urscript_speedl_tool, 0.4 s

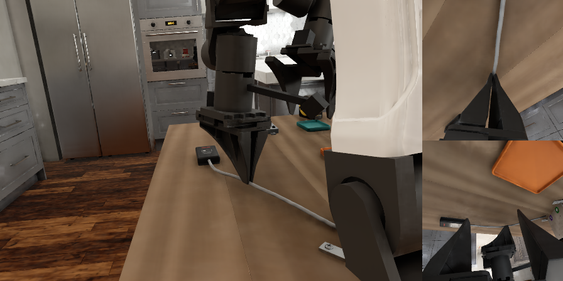R 177 119 579, -35 88 -31, 67 0 -74, 75. L 41 177 428, -12 99 -2, -81 -11 -58, 4. Camera 207, -2 27 96, 100 7 0

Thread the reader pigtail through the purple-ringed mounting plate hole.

speedl(in_tool([0.000, 0.000, 0.000, 0.00, 0.00, 0.00]), a=5) # right
rq_move(0) # right
speedl(in_tool([0.012, -0.005, 0.014, 0.00, 0.01, 0.00]), a=5) # left
rq_move(255) # left
